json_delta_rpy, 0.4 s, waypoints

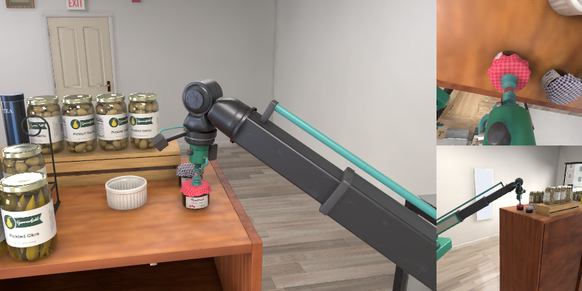R 840 160 1465, 9 2 -100, 98 -19 9, 40. Camera 350 789 1789, 54 -79 -28, -82 -57 0

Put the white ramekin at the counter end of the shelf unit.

{"arm": {"position": {"x": 16.2, "y": 10.1, "z": 29.1}, "rotation": {"roll": 0.2, "pitch": -0.8, "yaw": 0.0}}}
